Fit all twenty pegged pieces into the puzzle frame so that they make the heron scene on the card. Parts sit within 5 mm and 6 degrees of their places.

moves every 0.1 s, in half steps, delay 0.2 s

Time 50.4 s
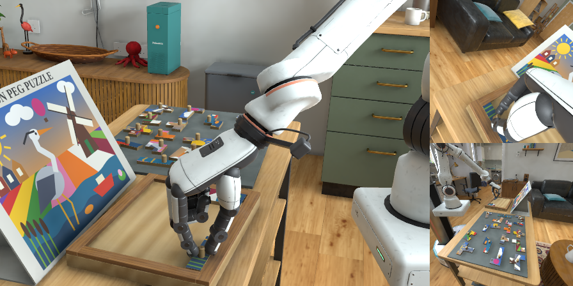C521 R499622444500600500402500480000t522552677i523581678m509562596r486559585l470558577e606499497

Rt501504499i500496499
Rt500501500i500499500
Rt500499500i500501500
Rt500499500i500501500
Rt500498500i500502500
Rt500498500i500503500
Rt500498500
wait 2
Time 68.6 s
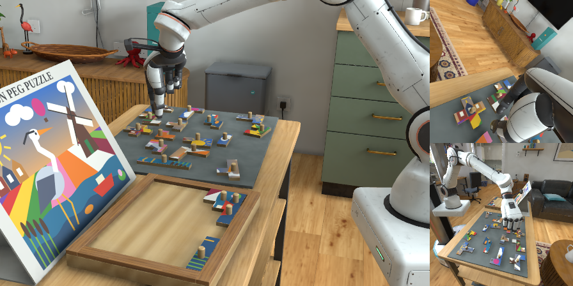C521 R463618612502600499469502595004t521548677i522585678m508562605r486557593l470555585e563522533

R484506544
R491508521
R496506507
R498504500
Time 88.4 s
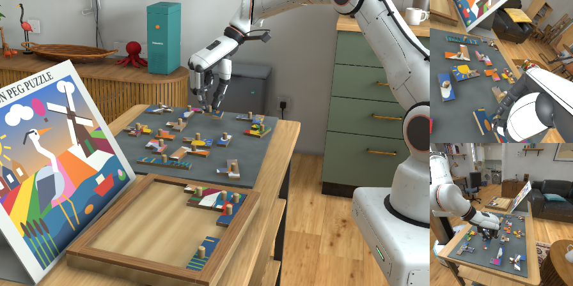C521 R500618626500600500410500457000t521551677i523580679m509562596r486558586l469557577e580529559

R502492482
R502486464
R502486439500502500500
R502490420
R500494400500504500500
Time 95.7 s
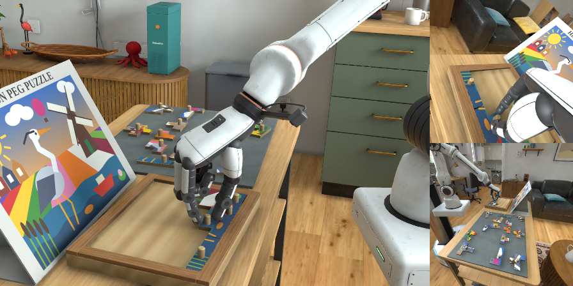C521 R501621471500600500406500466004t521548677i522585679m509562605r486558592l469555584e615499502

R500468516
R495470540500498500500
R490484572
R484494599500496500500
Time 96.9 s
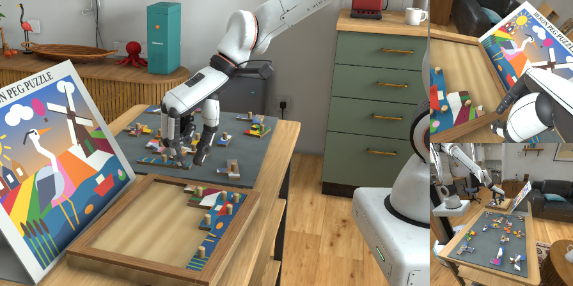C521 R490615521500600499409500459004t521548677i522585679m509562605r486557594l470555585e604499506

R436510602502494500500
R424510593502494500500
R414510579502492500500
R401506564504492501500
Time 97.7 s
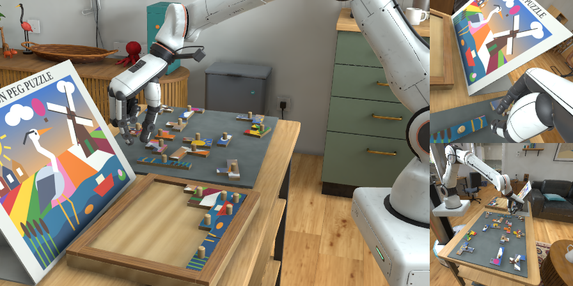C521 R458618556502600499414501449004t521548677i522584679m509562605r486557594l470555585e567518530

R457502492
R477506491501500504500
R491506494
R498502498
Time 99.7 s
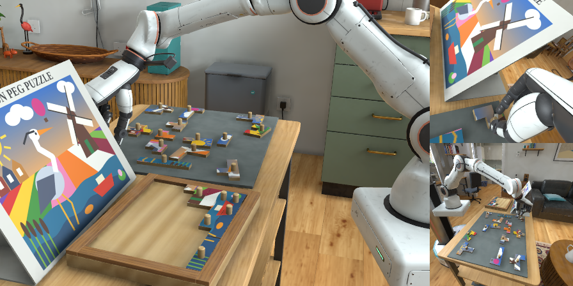C521 R441623557500600500416500446004t521548677i522584679m509562605r486557594l470555585e554530533

R502504498
hold
hold
hold
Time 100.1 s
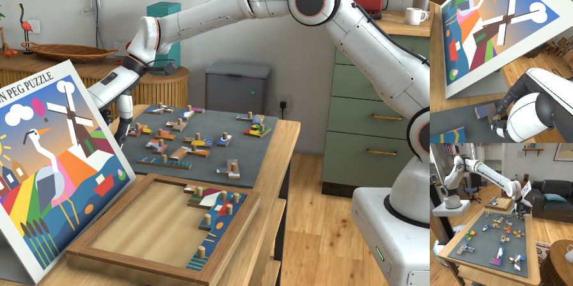C521 R441626557500600500416500446004t521548677i522584679m509562605r486557594l470555585e554531534

Rt500506500i501493500
hold
Rt500506499i501492499
Ri500495498
Rt500506498i500493498m500500496r500501497l500501497
Ri501494498r500500496l501500496
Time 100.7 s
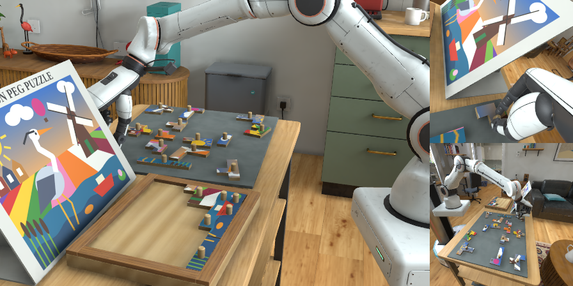C521 R441626556500600500416500446000t521551678i523581679m509562605r486557594l470555585e554531534

Rm500500495r500500496l501500496
Rm500500495r500500496l501501496
R502494500
R502486500m500500496r500501497
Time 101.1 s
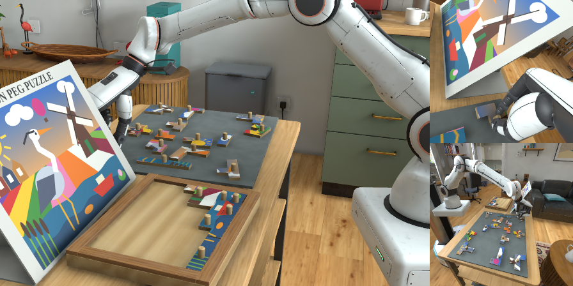C521 R441626557500600500416500446000t521551677i523580679m509562601r486557590l470556581e554531534

R502474498
R502464498r500501498l500500499
R500464498
R500474500
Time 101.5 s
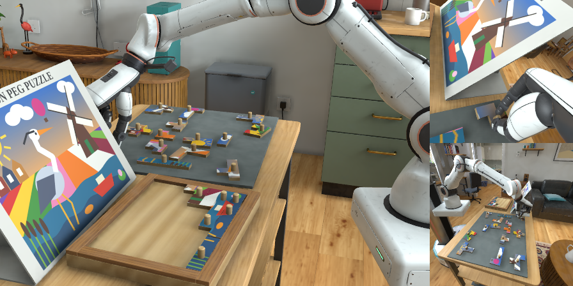C521 R441624557500600500416500446000t521551677i523580679m509562596r486558586l470557578e554530533

R502488498
hold
hold
hold
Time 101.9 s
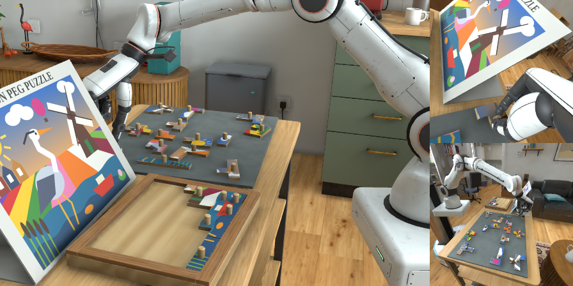C521 R441619557500600500416500446000t521551677i523580679m509562596r486558585l470557577e555529533

R506492501500508500500
R512486501500518500500
R520486501500528500500
R526490502500538500500
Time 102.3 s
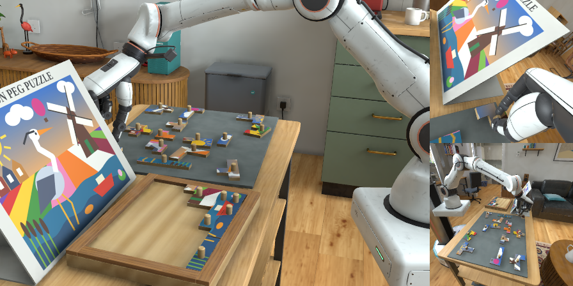C521 R441618557500600500414500449000t521551677i523580679m509562596r486558585l470557577e556528533

R531494501500546500500
R535494500502554500500
R534496495502554500500
R532494493502552500500
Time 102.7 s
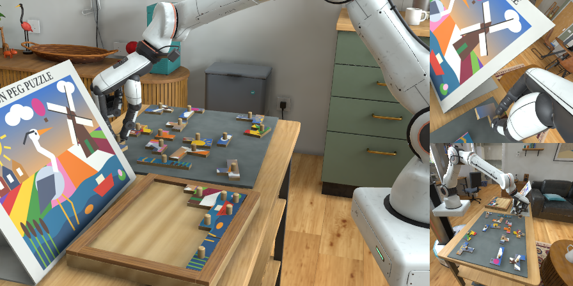C521 R446617557500600499404500473000t521551677i523580679m509562596r486558585l470557577e564519528

R528496492502548498500
R525496491502542498500
R523496491502538498500
R523494491502536498500
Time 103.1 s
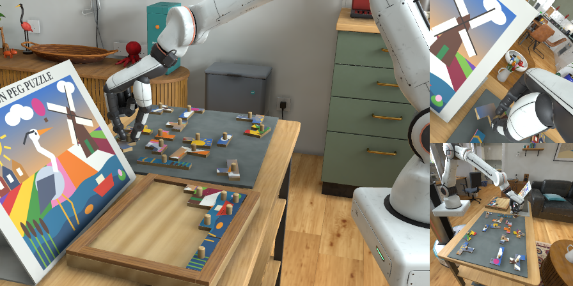C521 R453616557500600499401500512000t521551677i523580679m509562596r486558585l470557577e574511520

R521494490502536498500
R519496488502534498500
R519496488502534498500
R522496484502538498500
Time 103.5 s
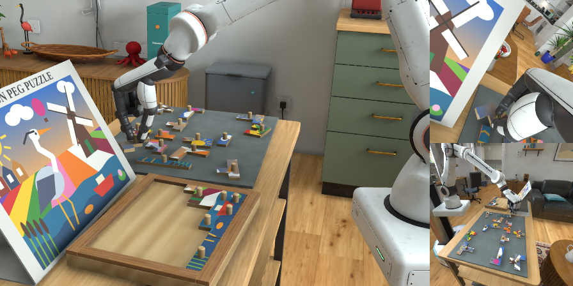C521 R458615554499600499410500543000t521551677i523580679m509562596r486558585l470557577e578507515

R522492483502542498500t502505498
R525492481502546498500
R526492477500552498500
R527492471500556498500
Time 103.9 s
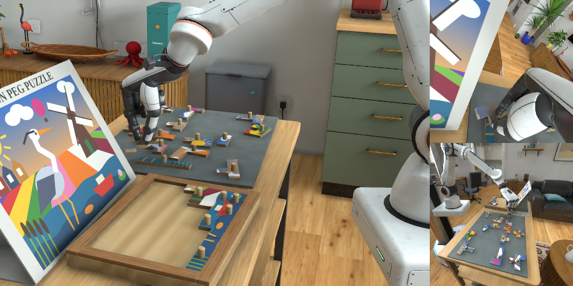C521 R462615551499600499426500567000t522551677i523580679m509562596r486558585l470557577e581506511

R528490467503558497500
R526492465501556496500
R525492463501556496500
R525494461501558496500
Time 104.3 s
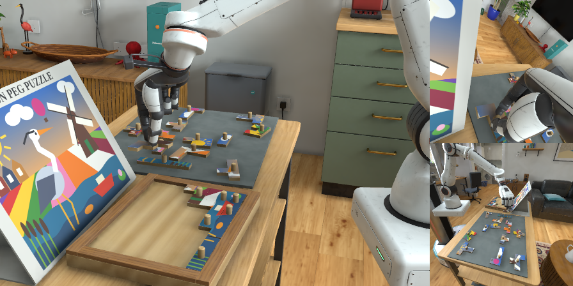C521 R467613546498600499455500590000t522551677i523580679m509562596r486558585l470557577e581505506

R524494458499556496500
R523496454499556496500
R524498450499556496500
R524500448499558496500
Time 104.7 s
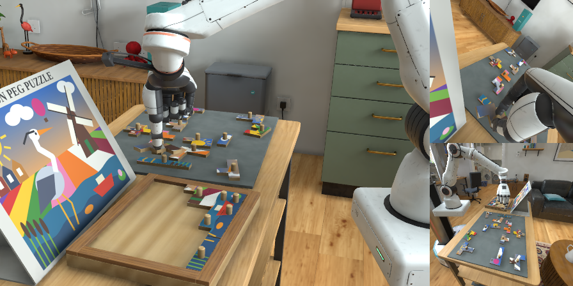C521 R472612538498600500496500600000t522551677i523580679m509562596r486558585l470557577e576508503

R522500448498556498500
R521500443498556498500
R521500441497556497500t500506499
R520500437497558497500
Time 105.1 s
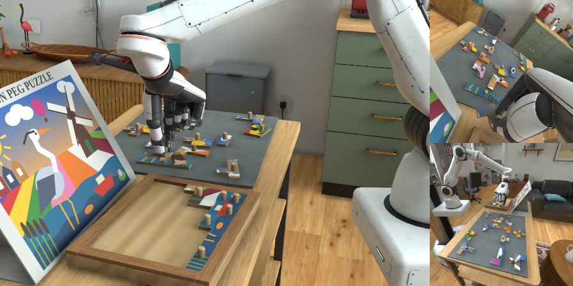C521 R477611527498600501538500592000t522551677i523580679m509562596r486558585l470557577e568512499

R521500435497558497500
R518502438497552497500
R515504444497546497500
R512510456497536497500
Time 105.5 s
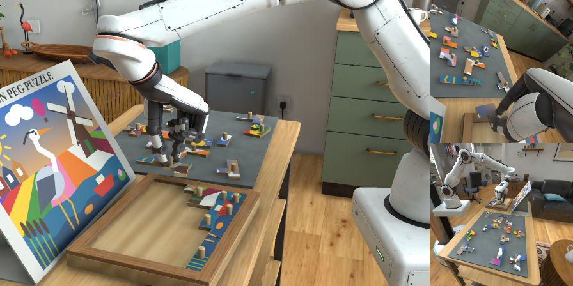C521 R482611512499600501577500564000t522551677i523580679m509562596r486558585l470557577e560517497

R509516467498526498500
R506522481498514500500
R504526493498506500500
R502520500
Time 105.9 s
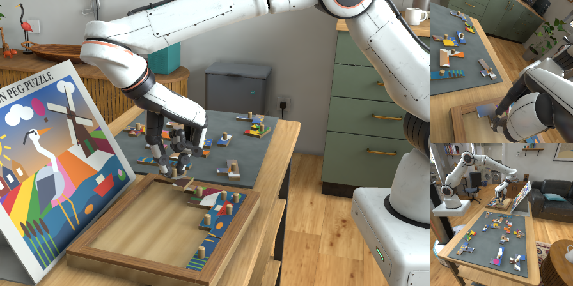C521 R484613504500600501589500546000t522551677i523580679m509562596r486558585l470557577e556521495

R502512502
R502504500
hold
hold
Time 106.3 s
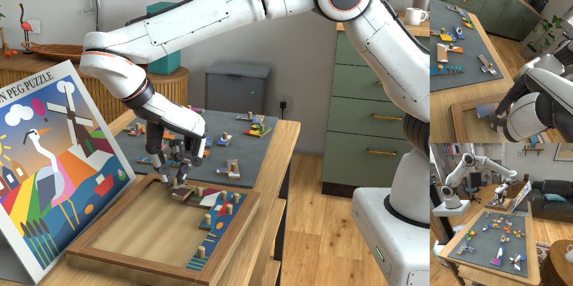C521 R484618503500600501590499543000t522551677i523580679m509562596r486558585l470557577e554523495

hold
hold
hold
R502500502
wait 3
R502498502500498500500
R502498502500494500500
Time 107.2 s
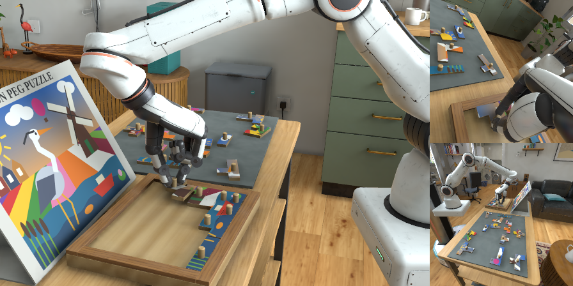C521 R484618503500600501590500543000t522551677i523580679m509562596r486558585l470557577e554523495

R502500500500492500500
R502504498
R502506500
R502506502
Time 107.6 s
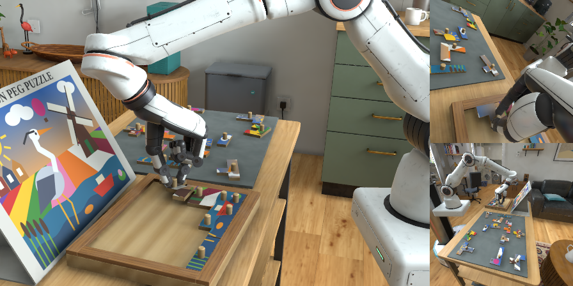C521 R484619503500600501588499547000t522551677i523580679m509562596r486558585l470557577e555522495

R502506502
R505504503
R507502504
R505502503
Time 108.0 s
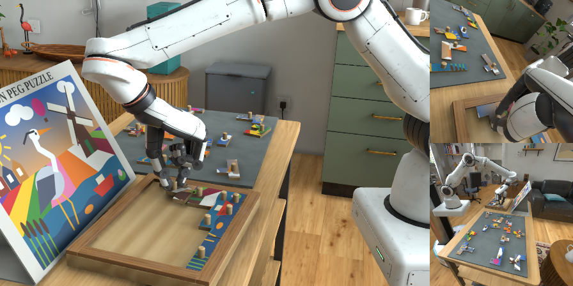C521 R484621504500600501588499547000t522551677i523580679m509562596r486558585l470557577e554523495

hold
R502502502
hold
hold
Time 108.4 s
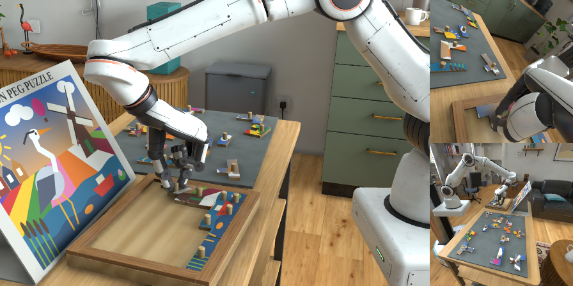C521 R485621504500600501588499547000t522551677i523580679m509562596r486558585l470557577e555522495

R502498500
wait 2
R502496500500502502500
hold
R502498500
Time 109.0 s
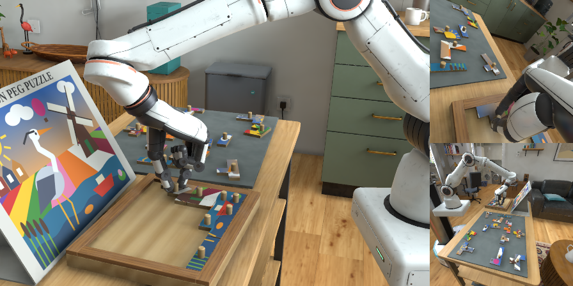C521 R485621504500600501588500547000t522551677i523580679m509562596r486558585l470557577e555522495

R502502500
hold
hold
hold
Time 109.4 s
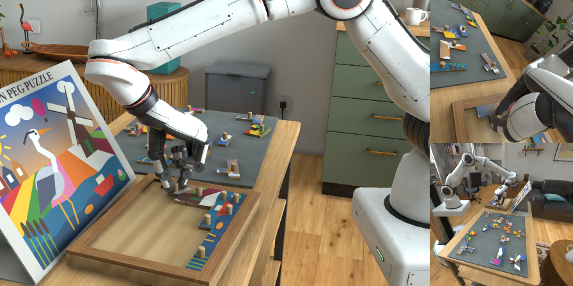C521 R485621504500600501589500546000t522551677i523580679m509562596r486558585l470557577e555522495

R502498500500502500500
hold
R502498500500502500500
hold
R500498500500502500500
R500500500
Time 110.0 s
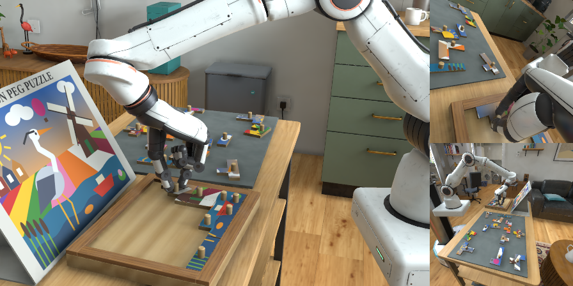C521 R485621504500600501589500545000t522551677i523580679m509562596r486558585l470557577e555522495

hold
hold
Rt499505498i500495498
Rt500502499i500498499
Rt500499500i500501500
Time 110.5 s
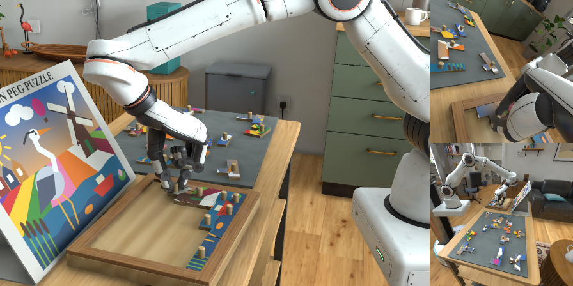C521 R485621504500600501590500544000t522551677i523580679m509562596r486558585l470557577e554522495

hold
Rt500498500i500502500
Ri500503500
Rt500496500i499504500
Rt500498500i499504500m500500502r500500501l500500501
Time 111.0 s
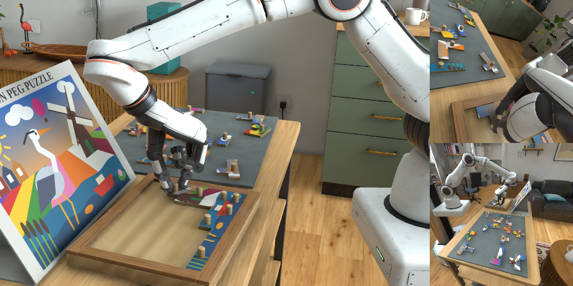C521 R485621504500600501590500544002t521549677i523581679m509562596r486558585l470557577e554522495

Rt501500500m500500503r500500503l500499503
Rt500502500i500501500m500501505r500498504l501498504
Rm500500503r500498504l501498504
Rm500500503r500499504l500500502
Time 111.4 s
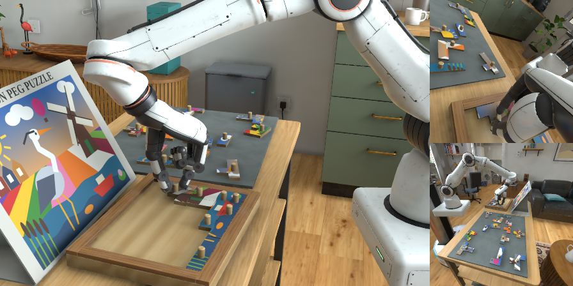C521 R485622504500600501590500544005t522547677i522585678m509562598r486558587l469556579e554522495

Rm500500503l500500502
R502494502m500500503r500500502l500500502
R502484502m500500503r499501502l501500502
R502472509
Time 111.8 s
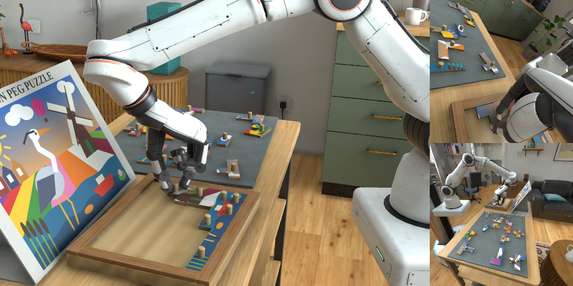C521 R485622504500600501590500544004t521548677i522585679m509562602r486556592l469555582e554522495

R500464516500498500500i500499500
R494470546500492500500
R487484577500488500500
R483496603500484500500
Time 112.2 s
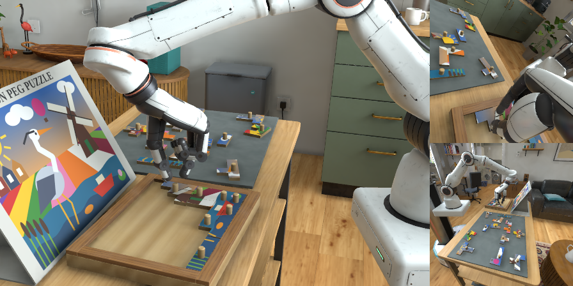C521 R484616506500600500589500546004t521548677i523585679m509562605r486557594l470555584e556521496

R480500616500482500500
R479504620500480500500
R480510623502480500500
R480510623504480501500
